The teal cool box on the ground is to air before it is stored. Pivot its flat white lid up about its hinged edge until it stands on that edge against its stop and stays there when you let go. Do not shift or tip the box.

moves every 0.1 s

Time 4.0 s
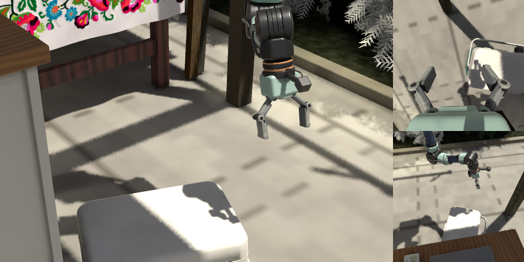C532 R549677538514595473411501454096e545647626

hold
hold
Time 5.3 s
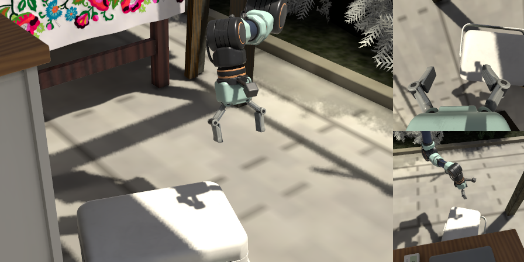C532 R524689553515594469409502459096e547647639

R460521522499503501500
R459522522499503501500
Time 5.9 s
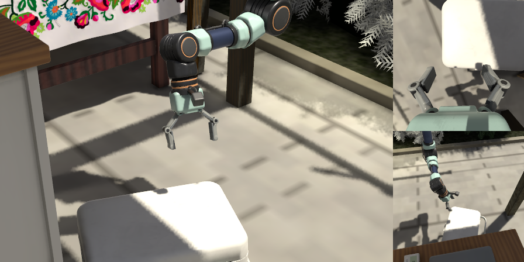C532 R498704567515592465407501464096e547647637

R460525519499502501500
R460528519499502501500
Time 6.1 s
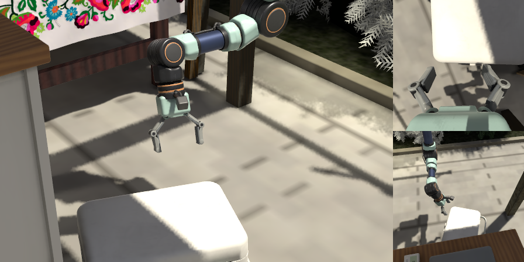C532 R489710571514592463406501466096e544647635

R461530517499503501500
R463532515499503500500
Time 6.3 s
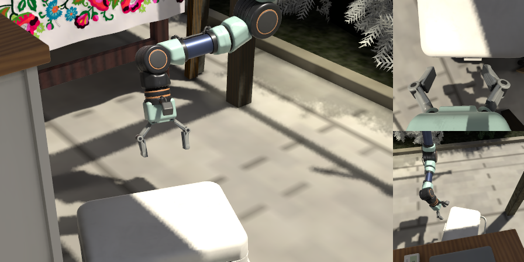C532 R481716575514591462405501468096e539647632

R465535512499503500500
R472534506
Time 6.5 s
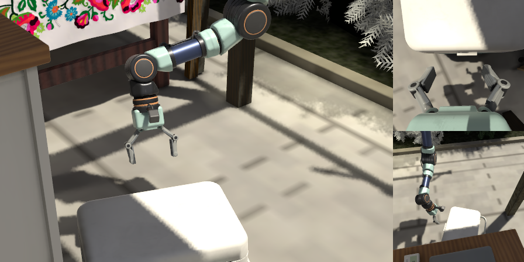C532 R473724578514591460405501470096e531646629

R482529500500502501500
R492522497500502501500
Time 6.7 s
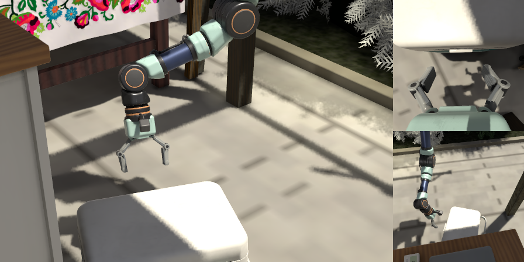C532 R469731578513591460404501471096e525644627

R498514496
R500507497
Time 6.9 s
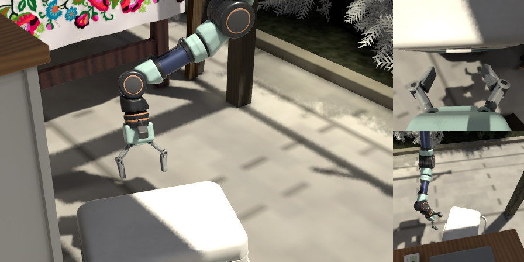C532 R468734577513591459404501472096e523644626

hold
hold
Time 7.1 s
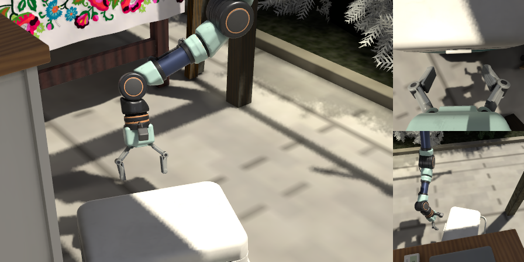C532 R468735577512591460404500472096e522643626

hold
hold
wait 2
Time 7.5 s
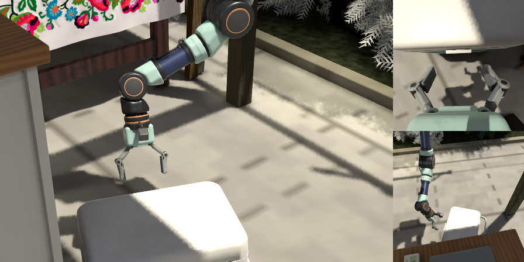C532 R468735577512591460404500472096e522643626

R500507498500501501489
R501514495499501501500
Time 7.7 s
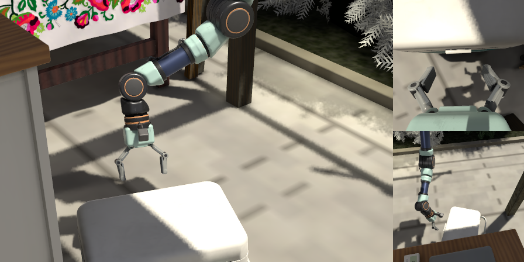C532 R468736577511591460404500472095e522643626

R503519490499501502500
R503521488499501503500
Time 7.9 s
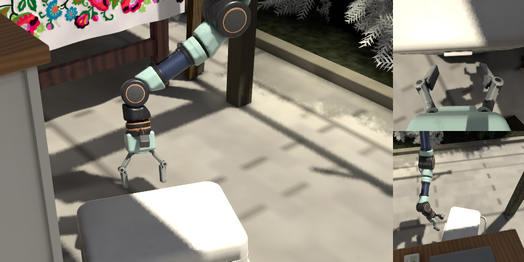C532 R469740575510591459404498473085e520642624

R504518488
R502511490500501502500
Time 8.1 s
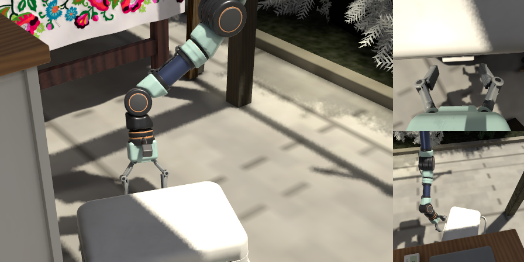C532 R470744572509590458404497473085e516641621

R501505493
R502503496
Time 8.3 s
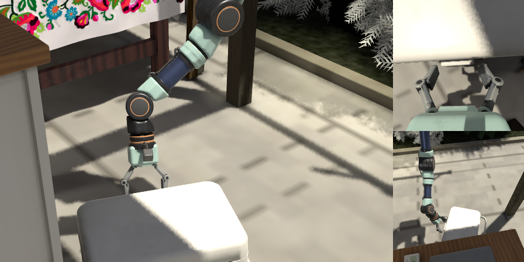C532 R470746570507591458404496474085e515640620

R501501498
R500500499
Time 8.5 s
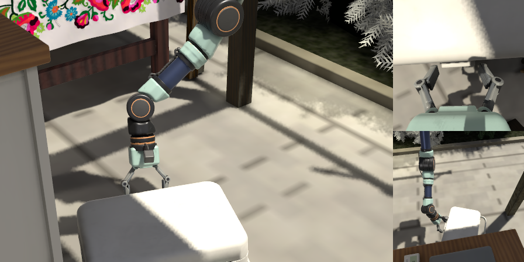C532 R470746570507591458404496474085e515640620

hold
R500500500500500500475
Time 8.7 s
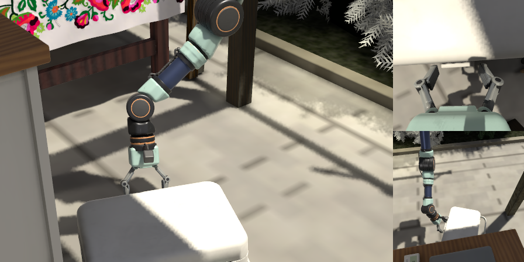C532 R470746569507591458404495474085e515640619

hold
hold
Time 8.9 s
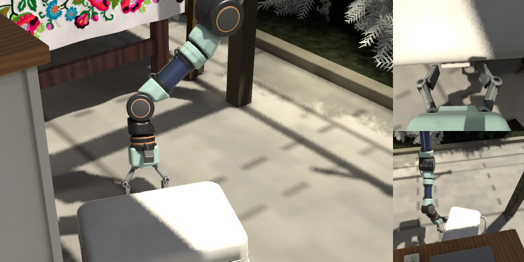C532 R470746570507591458404496474078e515640619

hold
hold
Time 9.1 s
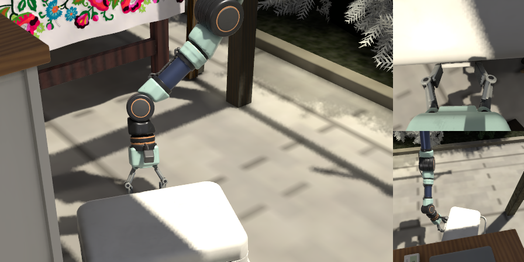C532 R470746570507591458404496474070e515640619

hold
hold
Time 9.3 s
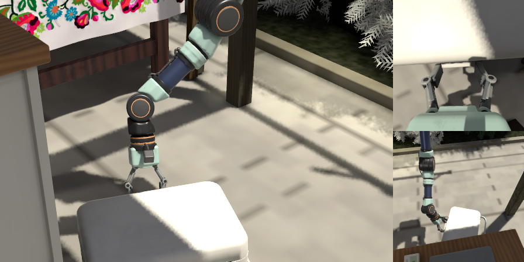C532 R470746570507591458404496474070e515640619

R500498500
R500495500
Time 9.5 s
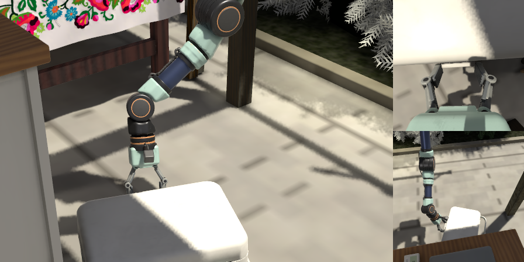C532 R470746570507591459404496474070e515640620

R500491500
R500489499
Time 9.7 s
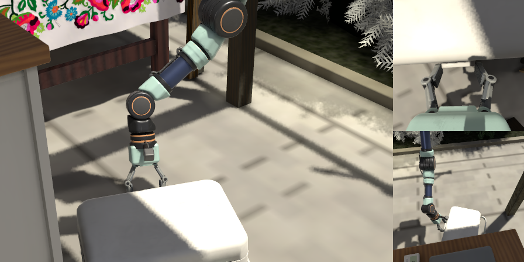C532 R470744570507591459404496474070e517641621

R500493499
hold
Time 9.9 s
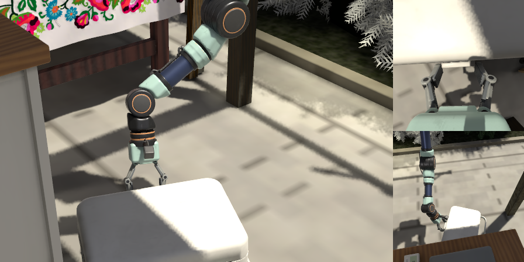C532 R470743569507591459404496474070e519642621

hold
R500492499500501500500
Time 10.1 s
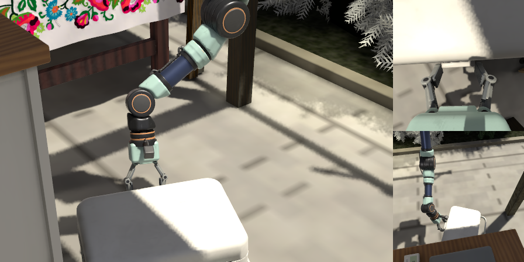C532 R470742569507591459404496474070e519642621

R500484498
R501475496501500500500
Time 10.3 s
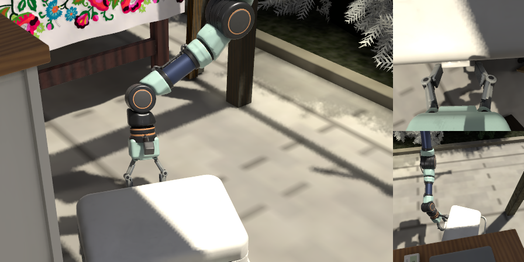C532 R471738569507591460404496473070e522643623

R501467493501500500500
R502460489502500500500
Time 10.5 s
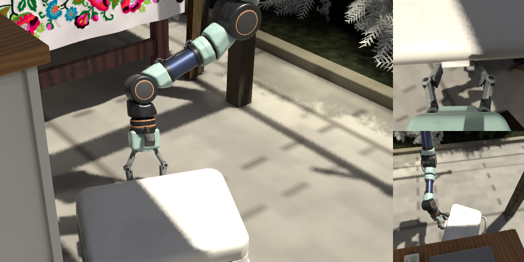C532 R471730567506592462404496473070e526644625

R503458486502500499500
R504457482501501500500
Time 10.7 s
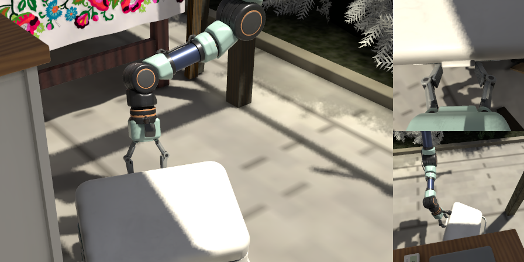C532 R472720564507593465404497473070e529645625

R505458478501501500500
R506461475501501501500
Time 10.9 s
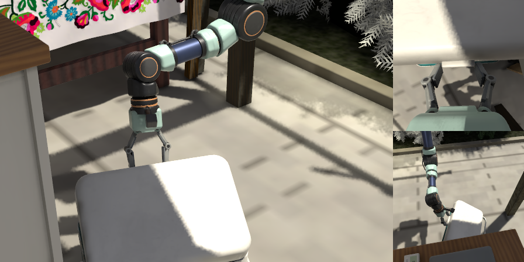C532 R473712560506594467404497473070e530645625

R507463473501501501500
R508464469501500500500
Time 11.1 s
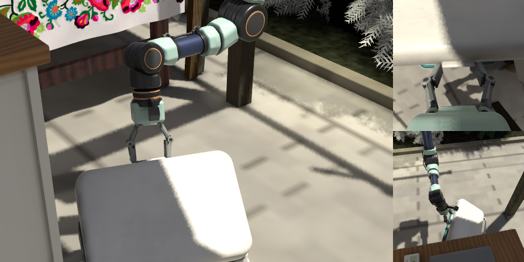C532 R475703554506595469404497473070e530645623

R508467467501500500500
R509470464501500501500
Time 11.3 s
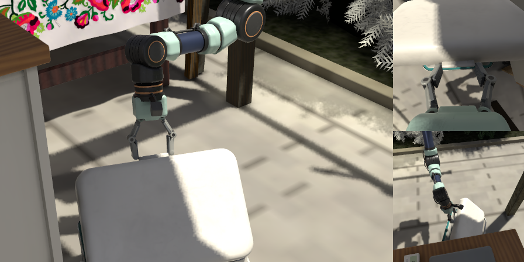C532 R477696548506595470404497473070e529644619

R510471461501501501500
R511474459502501501500
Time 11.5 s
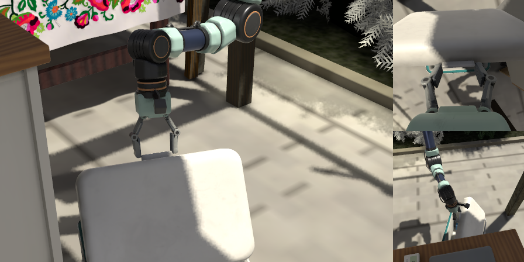C532 R480690539505596472404497473070e527642615

R511478459502500501500
R511482457502500501500
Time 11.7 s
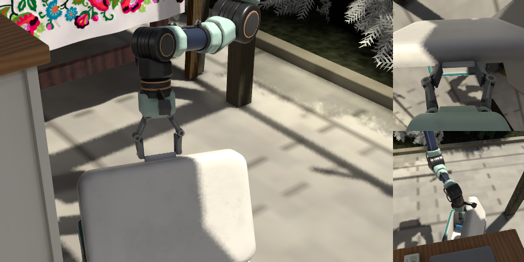C532 R482685531505597474404497472070e525640608

R512485456
R512489455501501501500
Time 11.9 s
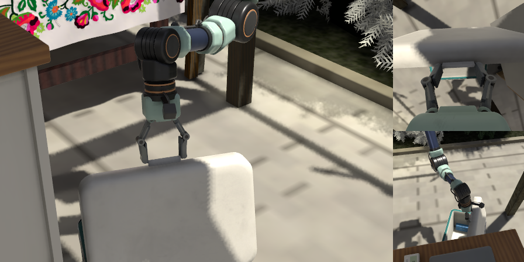C532 R485682521504597476404498472070e523637601

R512492455502501502500
R512496455502500502500
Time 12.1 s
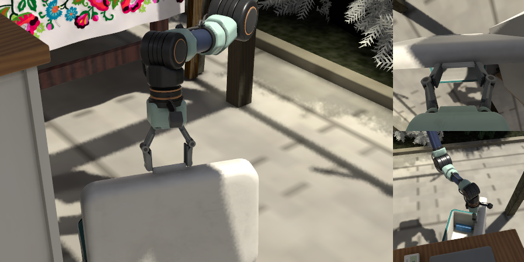C532 R488680511503598478404497472070e522633593

R512499456502500501500
R510502460501500501500
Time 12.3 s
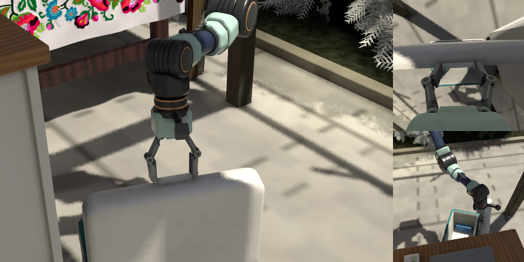C532 R491680501503598481404498472070e521627584

R509504464501501501500
R507504473
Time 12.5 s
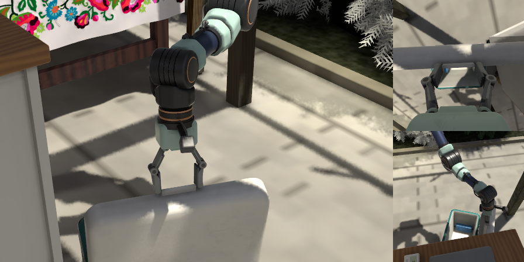C532 R493681494502598483404497472070e520620576

R505504479500500501500
R503503486
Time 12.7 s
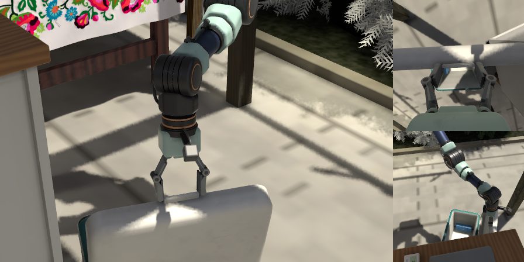C532 R494682490502599483404497472070e520614571

R501502492
R500501497
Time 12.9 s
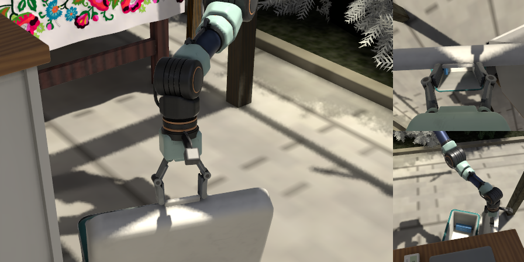C532 R494682489502599483404497472070e520612569

R499500499
hold
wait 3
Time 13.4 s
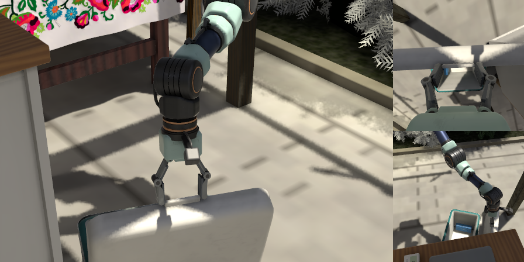C532 R494682489502598483404497472070e520612569

R498500499
hold
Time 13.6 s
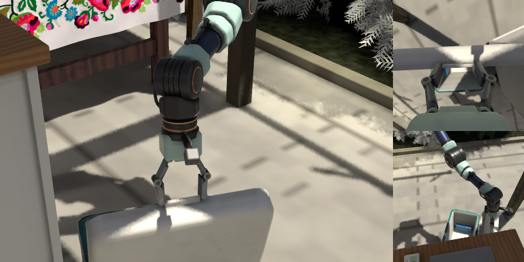C532 R494682488502598482404497472070e520611569

hold
hold
R498500500500500501513
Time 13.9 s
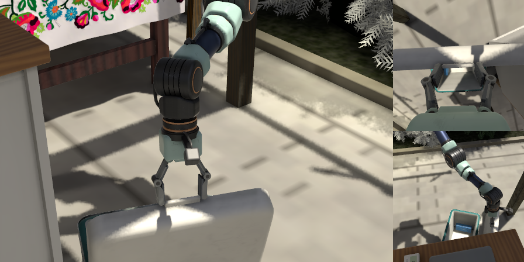C532 R494682488502598482404497472070e520611569

hold
hold
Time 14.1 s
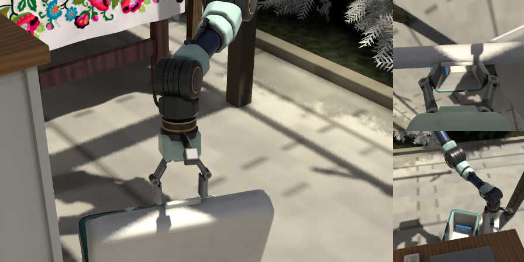C532 R494682488502598482404497472081e520611569

hold
R499498502499501501513
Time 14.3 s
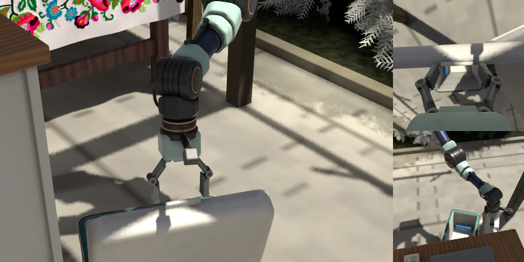C532 R494682488502598482404497472083e520611569

R497494506498501502500
R494490513496500504500
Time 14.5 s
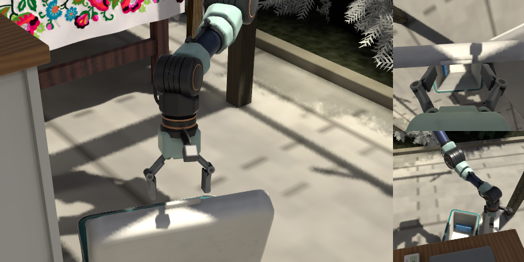C532 R493681489500598481404495473096e521615572

R490487519494500506500
R485484525492501508500
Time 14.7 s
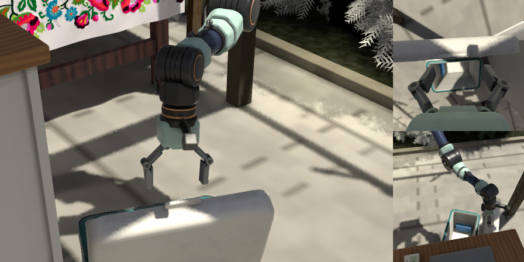C532 R491678493496597476404489473096e522622578

R480484529491501509500
R478485530490501509500
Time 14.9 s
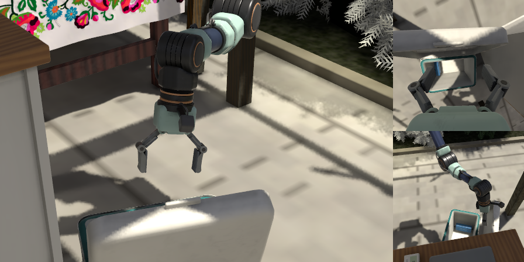C532 R487674499489595470405481475096e524629587

R476486531490501510500
R478489528492501509500
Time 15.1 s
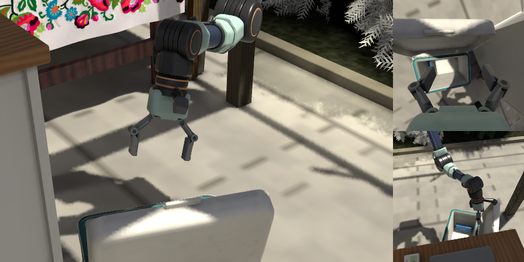C532 R482671506482591462406472478096e525635595

R482492521493500507500
R488495513496500505500
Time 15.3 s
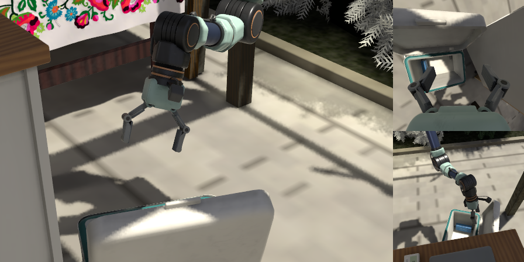C532 R478669511477588457408466480096e526638601

R494498506
hold
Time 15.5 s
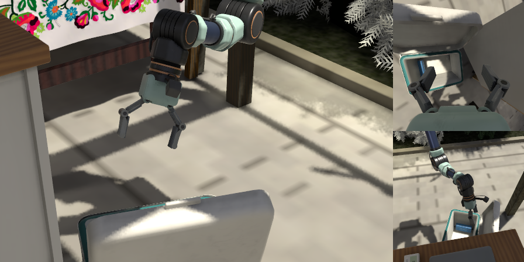C532 R476668513476587456409464480096e527639603

hold
hold
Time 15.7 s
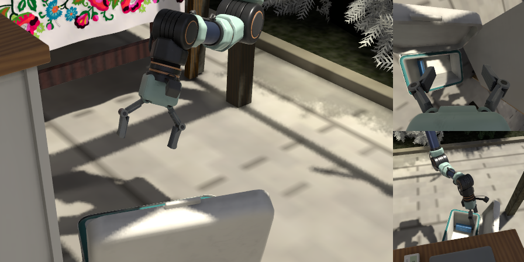C532 R476668513475587457409464480096e527639602

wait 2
R501500500
hold
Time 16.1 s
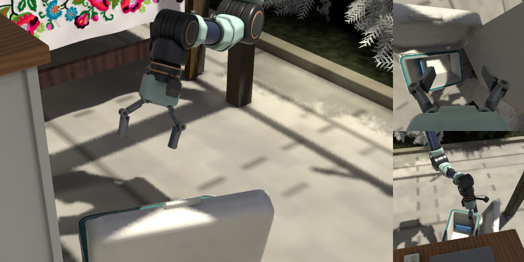C532 R477668513475587457409464480096e527639602

R501500500
R500500500499500500500
